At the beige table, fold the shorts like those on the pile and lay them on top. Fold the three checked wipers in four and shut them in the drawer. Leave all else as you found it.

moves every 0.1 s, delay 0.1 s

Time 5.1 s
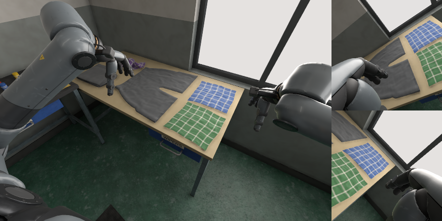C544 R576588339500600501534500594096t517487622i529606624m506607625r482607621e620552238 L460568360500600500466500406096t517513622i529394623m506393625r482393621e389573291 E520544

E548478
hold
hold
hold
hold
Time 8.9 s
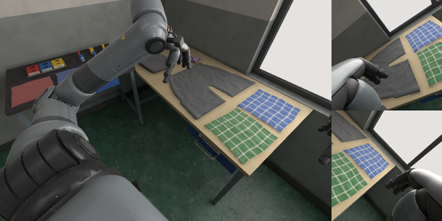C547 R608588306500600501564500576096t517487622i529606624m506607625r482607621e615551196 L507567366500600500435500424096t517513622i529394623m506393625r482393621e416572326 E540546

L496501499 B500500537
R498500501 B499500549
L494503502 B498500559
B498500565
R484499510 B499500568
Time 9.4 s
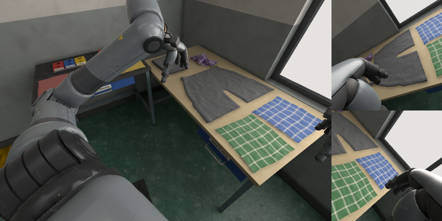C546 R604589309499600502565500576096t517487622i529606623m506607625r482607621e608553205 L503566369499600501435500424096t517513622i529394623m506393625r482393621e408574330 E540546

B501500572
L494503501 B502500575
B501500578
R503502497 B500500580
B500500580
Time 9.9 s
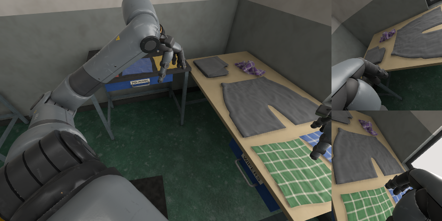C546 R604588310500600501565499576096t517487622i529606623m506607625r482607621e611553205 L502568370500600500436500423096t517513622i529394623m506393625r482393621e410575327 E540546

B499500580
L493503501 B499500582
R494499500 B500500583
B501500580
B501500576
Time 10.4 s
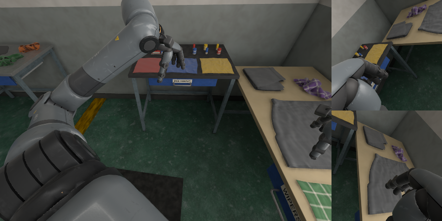C546 R603588311500600501565499576096t517487622i529606623m506607625r482607621e610553206 L501568370500600500436500423096t517513622i529394623m506393625r482393621e409576327 E540546

B501500571
B500500565
L497502499 B500500558
R497500499 B500500551
B500500543
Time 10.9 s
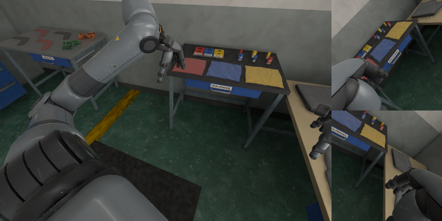C546 R603588311500600501565499576096t517487622i529606624m506607625r482607621e610553206 L501568370500600500436500423096t517513622i529394623m506393625r482393621e409576327 E540546

B500500535
L500502498 B500500527
R498501500 L500502499e517489517 B500500518
R498501499 B500501508
B502501501
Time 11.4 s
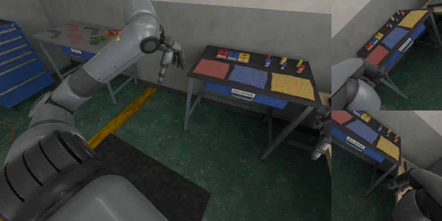C546 R603588310500600501565499576096t517487622i529606623m506607625r482607621e610553206 L502568370500600501436500423096t517513622i529394623m506393625r482393621e409576328 E540546

B506501498
B513500498
L500503501 B520500498
B526500498
B532500498
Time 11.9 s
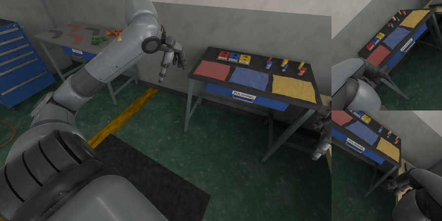C546 R604588311500600501565499576096t517487622i529606624m506607625r482607621e611553207 L503568371500600501436501423096t517513622i529394623m506393625r482393621e411576329 E540546

B537500498
B543500498
B548500498
L502503506 B552500497
B556500498
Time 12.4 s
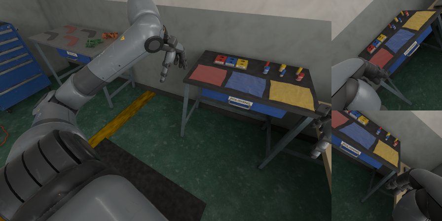C545 R606588313501600501564499576096t517487622i529606624m506607625r482607621e613554212 L505567373500600501436501424096t517513622i529394623m506393625r482393621e415575334 E540546

B560500501
B564500501
B566500501
B568500501
B569500502
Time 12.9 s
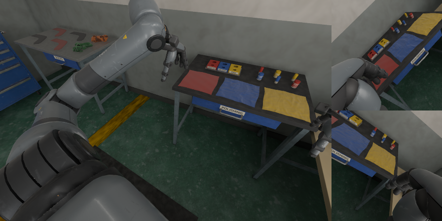C545 R606588314500600501564499576096t517487622i529606623m506607625r482607621e613554212 L505568374500600500436500424096t517513622i529394623m506393625r482393621e415575334 E540546

B570500501
B570500501
B570500500
B570500500
B568500501
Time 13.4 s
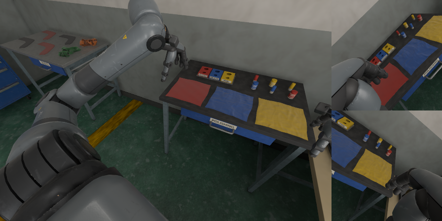C545 R606588314500600501564499576096t517487622i529606623m506607625r482607621e613554211 L505568374500600500436500424096t517513622i529394623m506393625r482393621e414575333 E540546

B566500501
B563500501
B560500500
R498500499 B557500501
B553500501
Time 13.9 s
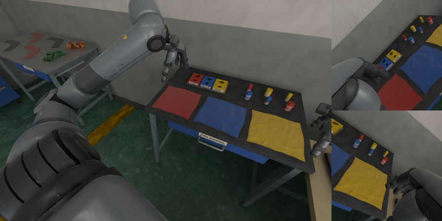C546 R607589311500600500564500576096t517487622i529606624m506607625r482607621e616553206 L506569371500600499436500423096t517513622i529394623m506393625r482393621e417574331 E540546

B548500500
B542500499
B537500499
B532500499
L495504505 B526500500
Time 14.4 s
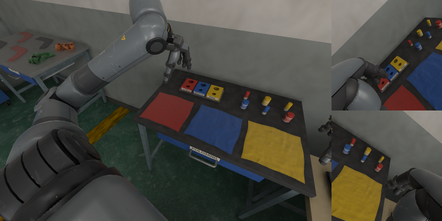C546 R608588306500600501565499576096t517487622i529606623m506607625r482607621e614552198 L507567366500600501435501424096t517513622i529394623m506393625r482393621e416573328 E540546

B520500500
B514500501
B506500502
B500500501
B498500496
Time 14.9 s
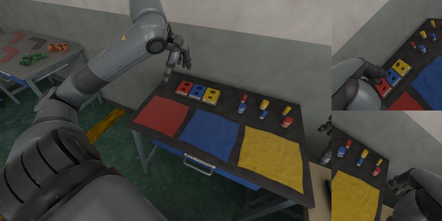C547 R608588306500600500564500576096t517487622i529606623m506607625r482607621e614551194 L507568365500600500435500424096t517513622i529394623m506393625r482393621e417573324 E540546

B499500487
B499500476
R501502501 B500500465
L501500497 B500500455
R501499495 B501500447
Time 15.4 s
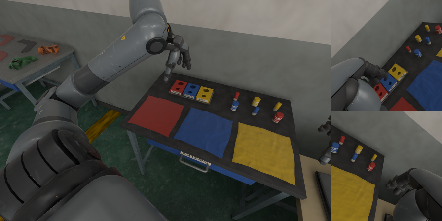C547 R608588306500600500564500576096t517487622i529606623m506607625r482607621e615552195 L507568365500600500435500424096t517513622i529394623m506393625r482393621e417573325 E540546

L500500496 B501500441
R499500498 B501500436
B501500431
R499501499 B501500426
B501500422
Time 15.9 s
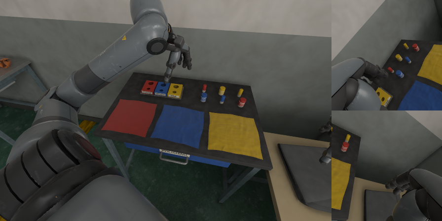C547 R608588306500600500564500576096t517487622i529606623m506607625r482607621e615551195 L508567366500600500435500424096t517513622i529394623m506393625r482393621e417573326 E540546

L499499497 B500500419
R499500497 B500500417
B500500416
R499500498 B500500416
B500500416
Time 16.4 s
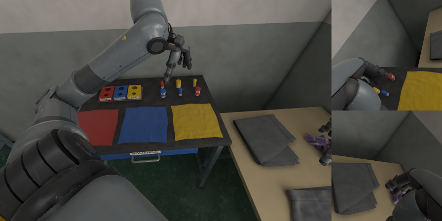C547 R608588306500600500564500576096t517487622i529606623m506607625r482607621e615551195 L508567366500600500435500424096t517513622i529394623m506393625r482393621e417573326 E540546

B500500418
B500500421
B500500425
B500500429
B500499434
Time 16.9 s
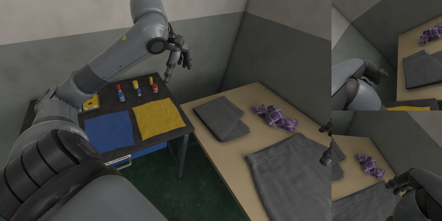C547 R608588306500600501564500576096t517487622i529606623m506607625r482607621e615551195 L508567366500600500435500424096t517513622i529394623m506393625r482393621e417573326 E540546

R499500499 B500499441
B500499448
L498501498 B500499455
R498500499 B500499462
B500499471
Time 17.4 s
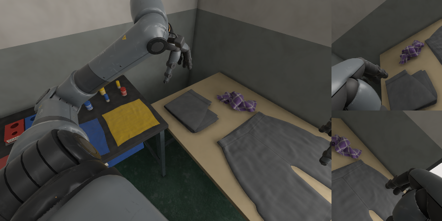C547 R608588306500600501564500576096t517487622i529606623m506607625r482607621e615551195 L508567366500600500435500424096t517513622i529394623m506393625r482393621e417573326 E540546

R498500499 L497500499 B500499480
B500499489
R498500500 L497501499
hold
hold
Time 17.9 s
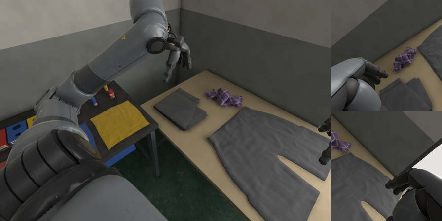C547 R608588306500600501564500576096t517487622i529606623m506607625r482607621e615552196 L507567366500600500435500424096t517513622i529394623m506393625r482393621e417573326 E540546

hold
hold
B500500500 E499500
E485500
E458499
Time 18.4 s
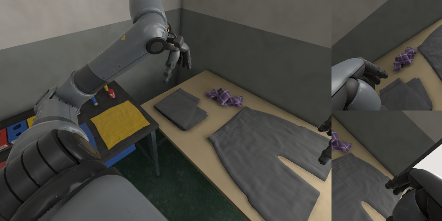C547 R608588307500600500564500577096t517487622i529606623m506607625r482607621e615552196 L507567366500600500436500423096t517513622i529394623m506393625r482393621e417573326 E540546

E425498
E400497
E391497
E403497
E432498
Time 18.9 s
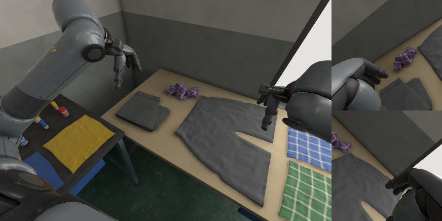C546 R573588341500600501532500595096t517487622i529606623m506607625r482607621e620552241 L457567360500600500468500405096t517513622i529394623m506393625r482393621e388573290 E519545

hold
hold
hold
hold
hold
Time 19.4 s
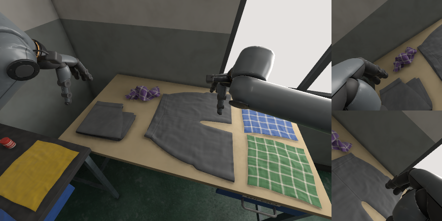C546 R545588356500600500509500600096t517487622i529606623m506607625r482607621e614552270 L429568347500600500491500400096t517513622i529394623m506393625r482393621e378573262 E505545

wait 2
R500503498 L499502498
R500507498e495510508 L499507498e501502508
R501513498e495517508 L500514497e501509509
R501519498e495523508 L500519497e502515509
R501523499e495526508 L500523498e502518508
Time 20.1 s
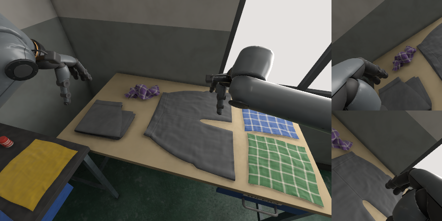C546 R545588356500600500509500600096t517487622i529606623m506607625r482607621e614550270 L428567347500600500491500400096t517513622i529394623m506393625r482393621e377571262 E505545

R500528499e495528507 L501528498e502521506
R500527498e495528507 L501528498e502520507
R500525498e495527507 L500525498e502519508
R501523498e495526507 L499522498e502518508
R501520498e495524507 L500520498e502516509
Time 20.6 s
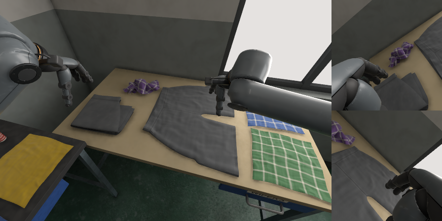C546 R545590356500600500509500600096t517487622i529606623m506607625r482607621e614551270 L428570347500600500491500400096t517513622i529394623m506393625r482393621e378572262 E505545

R501519499e495523508 L500520498e502516509
R501521499e495524508 L500521497e502517508
R500520498e495524507 L500520498e502516509
R500519498e495523507 L500519498e502515509
R500519499e495523507 L500520498e501515508
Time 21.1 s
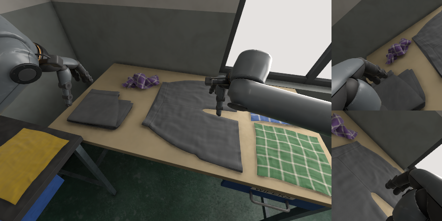C546 R545590356500600500509500600096t517487622i529606623m506607625r482607621e614552270 L428569347500600500491500400096t517513622i529394623m506393625r482393621e378573262 E505545

R501521499e495524507 L500521498e501517508
R501522498e495525507 L500522498e502518509
R501522498e495525507 L500521498e502519509
R500521498e495525507 L500520498e502518509
R500517499e495523507 L500517498e502516510
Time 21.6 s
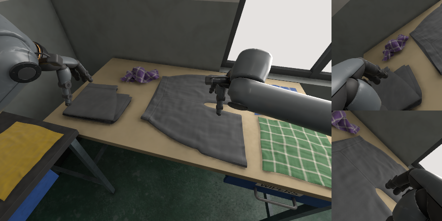C546 R545589356500600500509500600096t517487622i529606623m506607625r482607621e614551270 L428569347500600500491500400096t517513622i529394623m506393625r482393621e378572262 E505545

R500511499e495517507 L500512498e502510510
R501505499e496510506
R501501498
hold
hold
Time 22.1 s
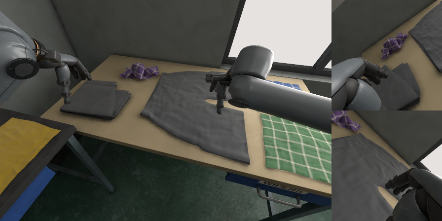C546 R545588356500600501509499600096t517487622i529606623m506607625r482607621e614552271 L428567347500600500491500400096t517513622i529394623m506393625r482393621e378573263 E505545

hold
hold
B507500500
B519500500
L501502500 B534500501
B546500503
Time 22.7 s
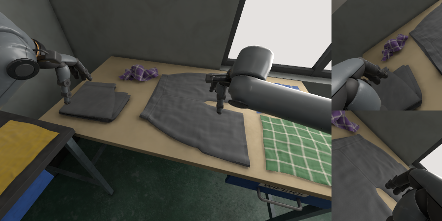C545 R546587357500600501509499600096t517487622i529606623m506607625r482607621e616552273 L429567348500600501491501400096t517513622i529394623m506393625r482393621e379573265 E505545

B555500503
B559500503
B560500502
B556500501
B549500501
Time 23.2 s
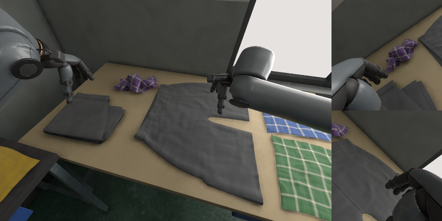C546 R546589357499600500509500600096t517487622i529606623m506607625r482607621e614552267 L429568348500600500491500400096t517513622i529394623m506393625r482393621e377572261 E505545

B538500501
B525500502
hold
hold
hold
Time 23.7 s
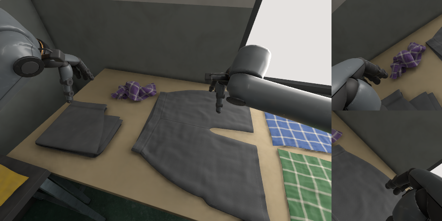C545 R546588360500600501509499600096t517487622i529606623m506607625r482607621e614553277 L429567351500600500491500400096t517513622i529394623m506393625r482393621e378572270 E505545

hold
hold
hold
hold
hold
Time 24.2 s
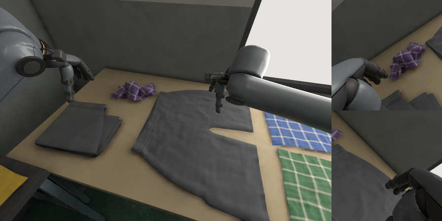C545 R546588361500600501509499600096t517487622i529606623m506607625r482607621e613553277 L429568351500600500491500400096t517513622i529394623m506393625r482393621e378572269 E505545

hold
hold
R509503507500501500500t500502500i500499500m500499500r500498500 L511506509500501500500t500498500i500501500m500501500r500502500
R518505515500502500500t500507502i500496501m500498500r500496500 L521512519500502500500t500493502i500504501m500502500r500505500
R522507520500502500500t500503501m500496500 L526515524500502500500t500497501m500504500
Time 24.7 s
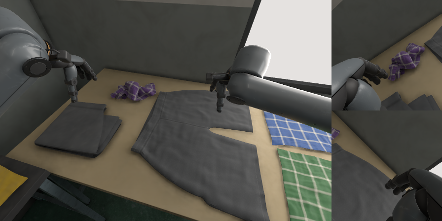C545 R548589363500600501510499600096t517489622i529605624m506607625r482605621e614553277 L432569354500600500490500400096t517511622i529395624m506394625r482394621e379571271 E505545

R521507520500502500500t500503501i500496501m500498500 L526515523500502500500t500497501i500504501m500503500r500502500
R521507518500502500500t500503501m500501500r500497500 L526514522500502500500t500497501m500500501r500502500
R520506518500502500500t500508501i500496501m500499500r500495500 L526514522501502500500t500492501i500504501m500501500r500504500
R521507518500502500500t500502500i500498500m500497500r500498500 L526515522501502500500t500498500i500502500m500502500r500502500
R521507518500502500500t500503500i500496500m500495500r500496500 L525515522501502499500t500497500i500504500m500504500r500505500
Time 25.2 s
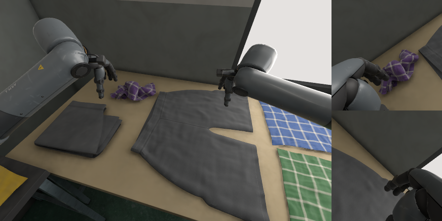C545 R559592373500600500513500599088t517497624i528599625m506604625r483599621e613554277 L446577366500600500487500401088t517503624i528401625m506397625r483400621e385571283 E505545

R521507518500502500500t500500499m500495500 L525514522500502499500m500504500
R520506518501502500500t500503500i500496500m500495500r500495500 L525514522500502500500t500497500i500504500m500504500r500505500
R520506518501503500500m500495500 L525514523501502500500m500504500
R521506518t500504500i500496500m500495500r500495500 L525514522501503500500t500497500i500504500m500505500r500504500
R521506519500502500500m500495500r500497500 L525514522m500505500
